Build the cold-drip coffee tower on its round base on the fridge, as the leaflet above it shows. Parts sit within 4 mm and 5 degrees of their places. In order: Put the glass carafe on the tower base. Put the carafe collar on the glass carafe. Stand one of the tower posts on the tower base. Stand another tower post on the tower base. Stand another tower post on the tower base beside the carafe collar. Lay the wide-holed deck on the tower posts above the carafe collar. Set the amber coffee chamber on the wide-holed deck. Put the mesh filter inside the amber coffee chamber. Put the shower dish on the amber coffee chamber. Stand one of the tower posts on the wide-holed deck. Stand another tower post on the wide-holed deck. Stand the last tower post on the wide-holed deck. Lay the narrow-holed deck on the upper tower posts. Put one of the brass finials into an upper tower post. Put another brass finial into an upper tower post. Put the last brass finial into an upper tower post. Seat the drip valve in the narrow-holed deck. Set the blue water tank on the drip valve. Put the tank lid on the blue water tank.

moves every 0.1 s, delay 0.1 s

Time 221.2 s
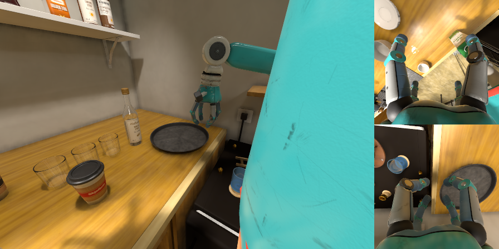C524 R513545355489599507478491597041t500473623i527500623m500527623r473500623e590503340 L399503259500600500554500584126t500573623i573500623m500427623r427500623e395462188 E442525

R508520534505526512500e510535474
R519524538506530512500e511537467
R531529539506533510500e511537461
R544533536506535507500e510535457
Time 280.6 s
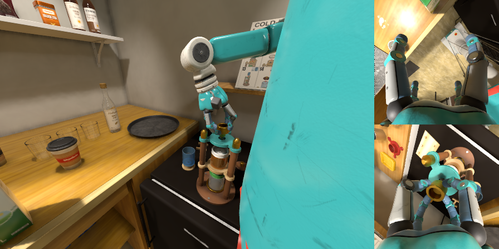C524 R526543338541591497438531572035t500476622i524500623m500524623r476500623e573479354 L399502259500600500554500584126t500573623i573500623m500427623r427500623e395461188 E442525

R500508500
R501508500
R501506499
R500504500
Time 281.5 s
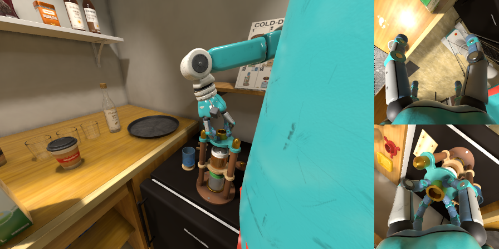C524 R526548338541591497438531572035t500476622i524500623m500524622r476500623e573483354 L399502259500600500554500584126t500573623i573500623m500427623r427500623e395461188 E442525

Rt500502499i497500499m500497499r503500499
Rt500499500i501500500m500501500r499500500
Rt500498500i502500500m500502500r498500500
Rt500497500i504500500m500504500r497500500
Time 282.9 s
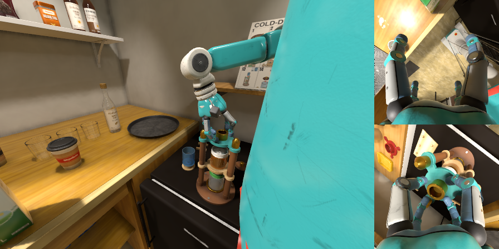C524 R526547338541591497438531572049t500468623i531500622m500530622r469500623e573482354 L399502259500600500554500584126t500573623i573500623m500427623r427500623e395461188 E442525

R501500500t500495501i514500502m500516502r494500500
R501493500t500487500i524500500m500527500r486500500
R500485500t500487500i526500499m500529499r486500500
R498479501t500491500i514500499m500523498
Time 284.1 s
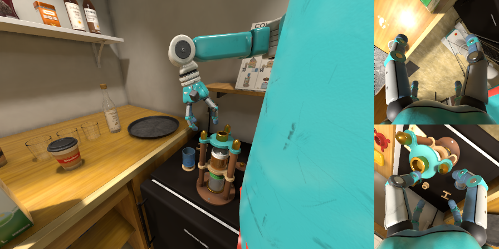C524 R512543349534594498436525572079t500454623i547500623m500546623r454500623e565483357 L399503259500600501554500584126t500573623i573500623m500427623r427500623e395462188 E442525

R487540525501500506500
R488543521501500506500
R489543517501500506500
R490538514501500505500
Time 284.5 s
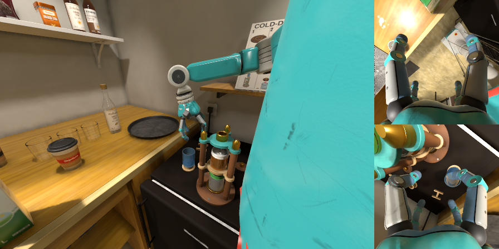C524 R505561360526596498434520573079t500454623i547500623m500546623r454500623e562493356 L399503259500600500554500584126t500573623i573500623m500427623r427500623e395462188 E442525

R492532511501500504500
R495524508
R497516505501500501500
R498507502
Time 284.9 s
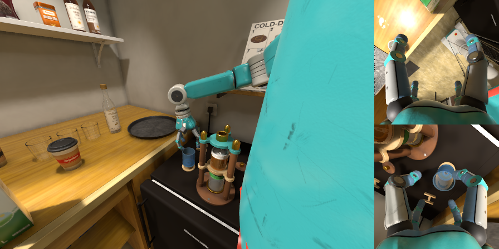C524 R502576366521598498433516573079t500454623i547500623m500546623r454500623e558501354 L399503259500600500554500584126t500573623i573500623m500427623r427500623e395462188 E442525

hold
hold
R501498500
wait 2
R499506499
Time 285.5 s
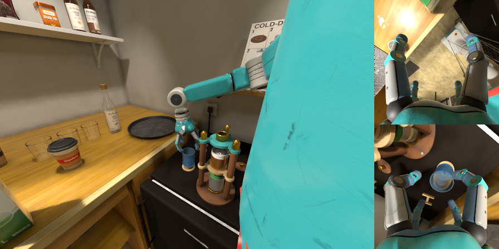C524 R501578367521598499433515573079t500454623i547500623m500546623r454500623e557503354 L399503259500600500554500584126t500573623i573500623m500427623r427500623e395462188 E442525

R497515499
R498519499
R499520499
R500518499
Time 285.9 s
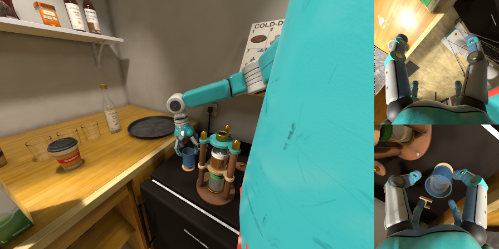C524 R500585367521598499433515573079t500454623i547500623m500546623r454500623e555506353 L399503259500600500554500584126t500573623i573500623m500427623r427500623e395462188 E442525

R501513499
R501506499
hold
hold
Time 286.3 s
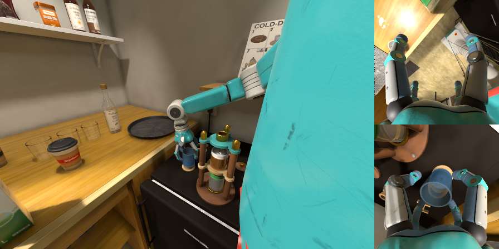C524 R500590366521598499433515573079t500454623i547500623m500546623r454500623e554510351 L399503259500600500554500584126t500573623i573500623m500427623r427500623e395462188 E442525

Rt500504500i496500500m500496500r504500500
Rt500512500i488500500m500488500r512500500
Rt500512500i488500500m500488500r512500500
Rt500512500i488500500m500488500r512500500
Rt500511500i488500500m500488500r512500500
Rt500502499i497500499m500496499r503500499
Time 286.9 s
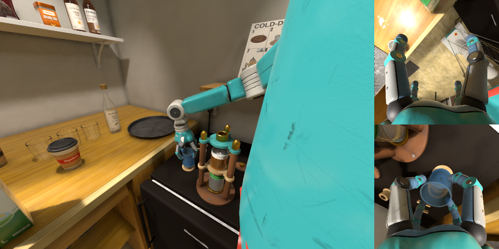C524 R500590366521598499433515573057t500465623i536500623m500536623r465500623e554510351 L399503259500600500554500584126t500573623i573500623m500427623r427500623e395462188 E442525

Rt500506497i492500497m500490497r509500497
Rt500510496i486500495m500484494r515500495
hold
Ri486500496
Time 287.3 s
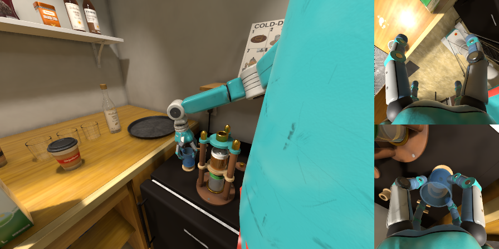C524 R500590366521598499433515573054t500467623i534500623m500534623r466500623e554510351 L399503259500600500554500584126t500573623i573500623m500427623r427500623e395462188 E442525

Rt500510497
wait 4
R500498500
hold
hold
hold
R501489499
R501479499
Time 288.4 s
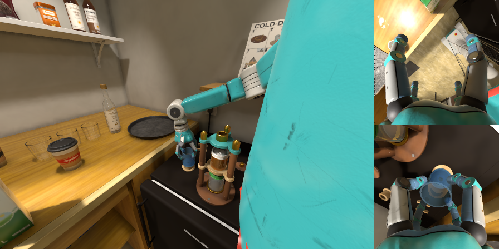C524 R500590366521598499433515573054t500467623i534500623m500534623r466500623e554510351 L399503259500600500554500584126t500573623i573500623m500427623r427500623e395462188 E442525

R505469497500502500500
R509462493500505501500
R513456491500511501500
R515453489500515501500
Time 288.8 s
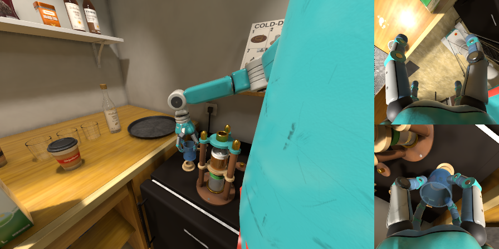C524 R502578365520598499436514575054t500467623i534500623m500534623r466500623e559503353 L399503259500600500554500584126t500573623i573500623m500427623r427500623e395462188 E442525

R515452488500516501500
R516452488500517500500
R516452488500517500500
R516452487499516500500
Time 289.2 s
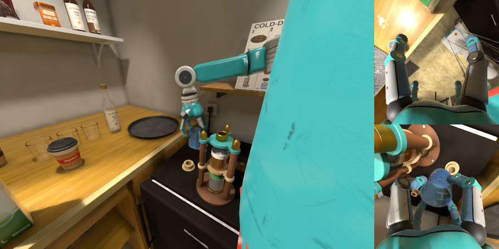C524 R508558360518598494456513589054t500467623i534500623m500534623r466500623e569490355 L399503259500600500554500584126t500573623i573500623m500427623r427500623e395462188 E442525

R516453485499516500500
R518455482500517500500
R520459478499517500500
R521464475499517499500
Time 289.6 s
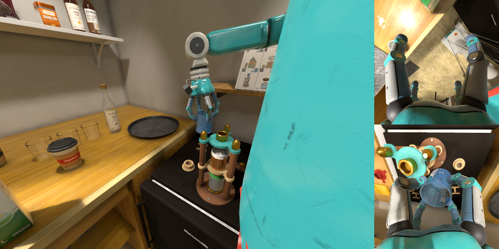C524 R515538354516598490479513597054t500467623i534500623m500534623r466500623e578471352 L399503259500600500554500584126t500573623i573500623m500427623r427500623e395462188 E442525

R520473474499515499500
R519483474499512499500
R516492479499508500500
R512497486
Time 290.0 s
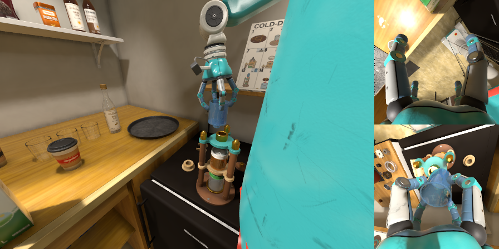C524 R524526342515598485502514599054t500467623i534500623m500534623r466500623e579440342 L399503259500600500554500584126t500573623i573500623m500427623r427500623e395462188 E442525

R507498493
hold
hold
hold
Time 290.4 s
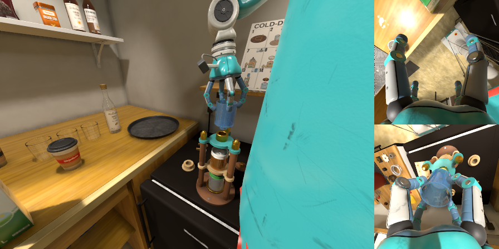C524 R527525338514598484505515599054t500467623i534500623m500534623r466500623e579432337 L399503259500600500554500584126t500573623i573500623m500427623r427500623e395462188 E442525

R500500499
R500501498501500500500
R501502497503500502500
R502503496506500505500
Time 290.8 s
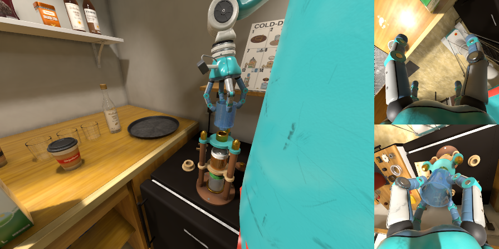C524 R527526338514598485505515599054t500467623i534500623m500534623r466500623e579433337 L399503259500600500554500584126t500573623i573500623m500427623r427500623e395462188 E442525

R503503495507500506500
R504503496506500506500
R503503498
R501503499
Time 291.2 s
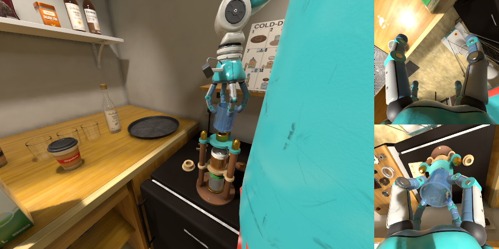C524 R527528337506600494504506600054t500467623i534500623m500534623r466500623e579427333 L399503259500600500554500584126t500573623i573500623m500427623r427500623e395462188 E442525

R500503499
R501502499
R502501498
R503501498
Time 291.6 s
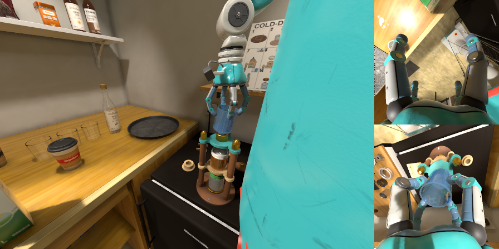C524 R527530336505600494504506600054t500467623i534500623m500534623r466500623e578428333 L399503259500600500554500584126t500573623i573500623m500427623r427500623e395462188 E442525

R503501498
R502502498499500499500
R500503500497500497500
R498504502495500495500
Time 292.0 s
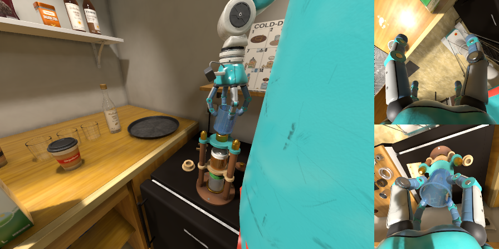C524 R528530336505600494504506600054t500467623i534500622m500534623r466500623e578427333 L399503259500600500554500584126t500573623i573500623m500427623r427500623e395462188 E442525

R496506504493499494500
R496509505493500494500
R499511503
R502511500498500498500
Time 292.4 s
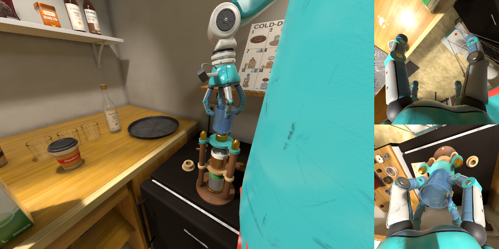C524 R526531338513598486504513599053t500467622i533500621m500534622r466500623e579439341 L399503259500600501554500584126t500573623i573500623m500427623r427500623e395462188 E442525

hold
hold
hold
hold
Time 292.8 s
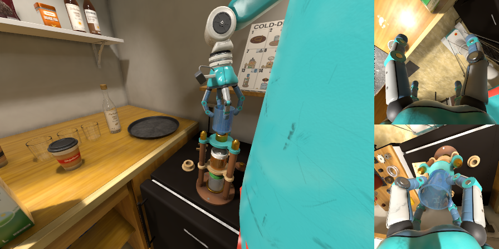C524 R525531338514598486504513599053t500467622i533500621m500533621r466500623e579440342 L399503259500600501554499584126t500573623i573500623m500427623r427500623e395462188 E442525

R503505499
R503500499
R503495499
R503490499
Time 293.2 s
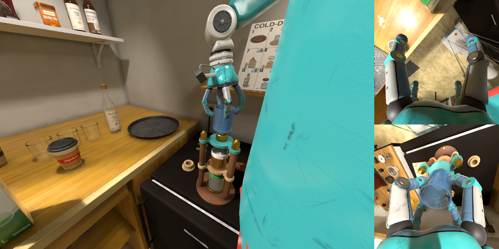C524 R526530338514598486504514599054t500467622i533500622m500534622r466500623e579439341 L399503259500600500554500584126t500573623i573500623m500427623r427500623e395462188 E442525

R501488499
R501490499
R501494500
hold
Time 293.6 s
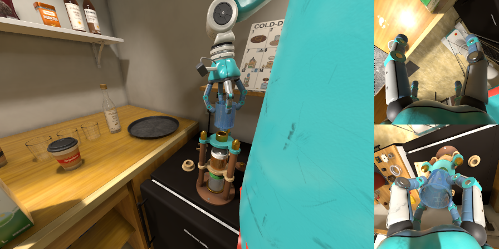C524 R526527338514598485504514599054t500467622i533500622m500534622r466500623e579435339 L399503259500600500554500584126t500573623i573500623m500427623r427500623e395462188 E442525

hold
hold
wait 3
R501499499
hold
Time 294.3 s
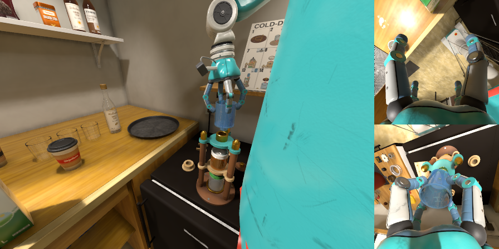C524 R526527338514598485504515599054t500467622i533500622m500534622r466500623e579434338 L399503259500600500554500584126t500573623i573500623m500427623r427500623e395462188 E442525

hold
hold
R502501498505500504500
R503504497510500508500
R504504495509500509500
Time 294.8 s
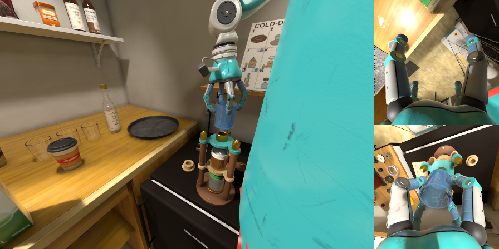C524 R527528337509599492504508600053t500467622i533500622m500534622r466500623e579429335 L399503259500600500554500584126t500573623i573500623m500427623r427500623e395462188 E442525

R504503495506500507500e496482485
R503502498e495490492
R501503500501500501500e498499500
R500502500
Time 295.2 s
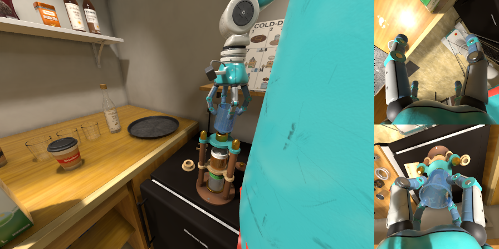C524 R527529337503600498504502600053t500467622i533500622m500534622r466500623e577425331 L399503259500600500554500584126t500573623i573500623m500427623r427500623e395462188 E442525

R501502499
R502501498e491493498
R503501498e482486494
R502501498e486490496
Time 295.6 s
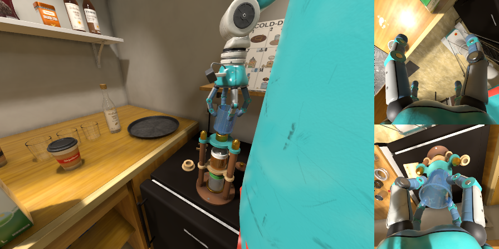C524 R528531336502600498503502600053t500467622i533500622m500534622r466500623e575424331 L399503259500600500554500584126t500573623i573500623m500427623r427500623e395462188 E442525

R501501499499500499500t500509498i486501496m501485496
R500501501497500497500m501485496r514501496
R498501503495500495500m501485496
R496503504494500494500i486501496m501485496
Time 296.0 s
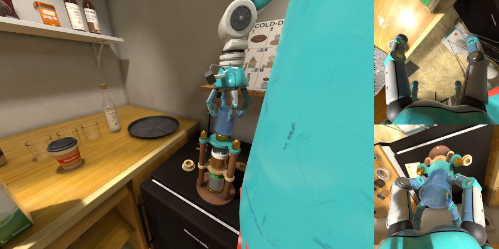C524 R528532336505600495504505600054t500467623i533500622m500534622r466500623e572423331 L399503259500600500554500584126t500573623i573500623m500427623r427500623e395462188 E442525

R495505504495500495500i486501496m501485496
R497504503497500497500i486501496m502485496
R500503501i486501496m502485496r514501497
Ri486501496m502485496r514501497
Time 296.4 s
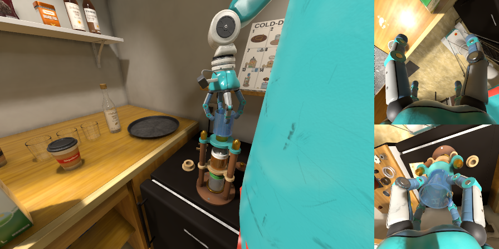C524 R526534338512599489504511599054t500467623i533500622m500534622r466500623e573431338 L399503259500600500554500584126t500573623i573500623m500427623r427500623e395462188 E442525

Ri486501496m502485496r514501497
Ri486501496m502485496r514501496
Ri486501496m502485496r514501496
Rt500507498i489501497m501488497r510501497
Rt500502499i496500499m500496499r504500499
Rt500499500i501500500m500501500r499500500
Rt500498500i502500500m500502500r498500500
Rt500497500i503500500m500503500r497500500
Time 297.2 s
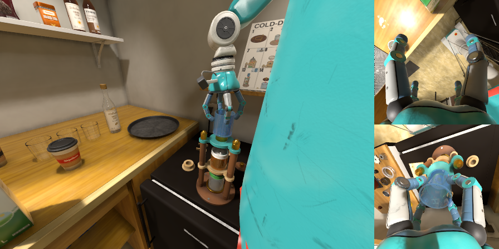C524 R526534338511599489504511599056t500465623i535500622m500535622r465500623e573432339 L399503259500600500554500584126t500573623i573500623m500427623r427500623e395462188 E442525

Rt500496500i504500500m500504500r496500500
Rt500495500i505500500m500506500r495500500
Rt500496500i505500501m500504501
hold
hold
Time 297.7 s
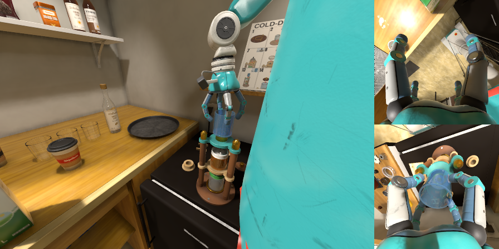C524 R526534338511599489504511599068t500459623i541500623m500541623r459500623e573432339 L399503259500600500554500584126t500573623i573500623m500427623r427500623e395462188 E442525

R500498499
R500490499
R501481499
R501476499
R501477499
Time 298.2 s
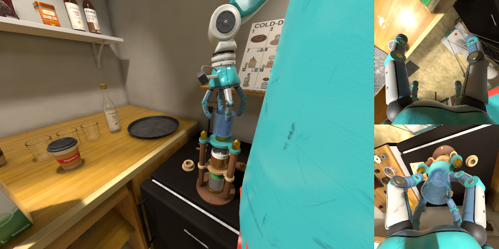C524 R526530338511599489504511599069t500459623i541500623m500541623r459500623e573428336 L399503259500600500554500584126t500573623i573500623m500427623r427500623e395462188 E442525

R501486500
hold
R501499500
hold
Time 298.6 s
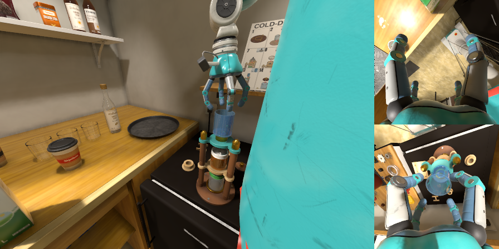C524 R526524338511599489504511599069t500459623i541500623m500541623r459500623e574424332 L399503259500600500554500584126t500573623i573500623m500427623r427500623e395462188 E442525

R501498500t500504500i496500500m500496500r504500500
R505497507t500512500i488500500m500488500r512500500
R510495516i488500500m500488500r512500500
R516496523500497500500t500511500i488500500m500488500r512500500
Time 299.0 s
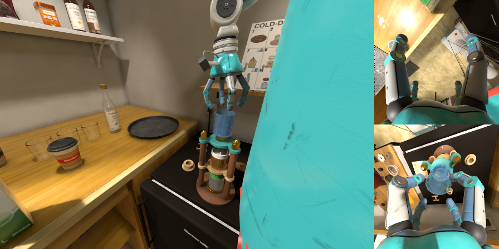C524 R527524340511599489504511599055t500466623i535500623m500535623r465500623e575424331 L399503259500600500554500584126t500573623i573500623m500427623r427500623e395462188 E442525

R521500526500493500500t500503500i495500499m500495499r505500499
R524507523500490499500t500502500i497500500m500497500r503500500
R526515520500488499500t500502500i496500499m500496499r503500499
R529524516500487500500t500506498i491500497m500491497r509500497
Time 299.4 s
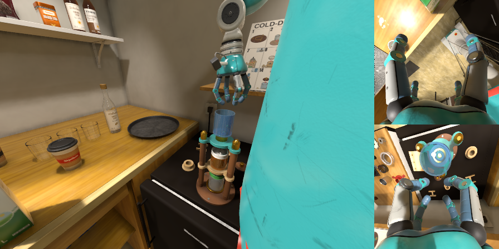C524 R535525350513599490495511599042t500472623i528500623m500527623r473500623e577424330 L399503259500600500554500584126t500573623i573500623m500427623r427500623e395462188 E442525

R531531513501486500500t500501500i498500500m500498500r502500500
R530535510500486499500t500504499i494500499m500494499r506500499
R528537508500486499500t500499501i501500501m500501501r499500501
R524540507500486499500t500499501i503500501m500503501r497500501
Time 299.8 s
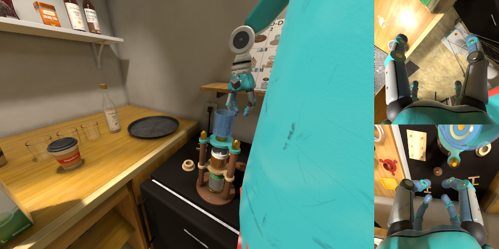C524 R548538356515599492475511596033t500476622i523500622m500522622r477500622e579429335 L399503259500600500554500584126t500573623i573500623m500427623r427500623e395462188 E442525

R520542507500487499500
R516544507500488499500
R513545506500488499500
R511545505500488499500
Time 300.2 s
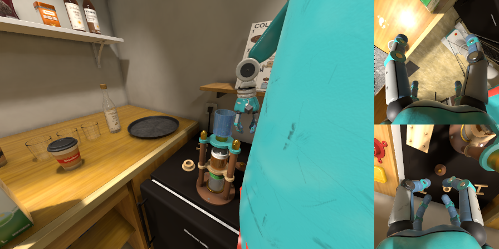C524 R557557359517598495456512589036t500475623i525500623m500525623r475500623e582443342 L399503259500600500554500584126t500573623i573500623m500427623r427500623e395462188 E442525

R510545505500488499500
R509545506500488499500
R508543505500489499500
R506538504500491499500
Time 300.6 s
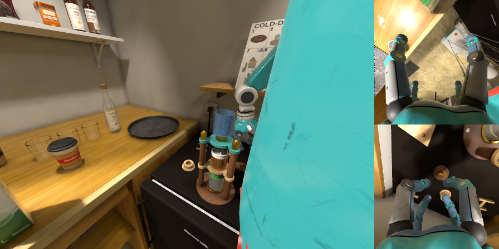C524 R562580362520598498439514578037t500475623i525500623m500525623r475500623e587469348 L399503259500600500554500584126t500573623i573500623m500427623r427500623e395462188 E442525

R505531504500494499500
R504522503
R503515502
R501507501
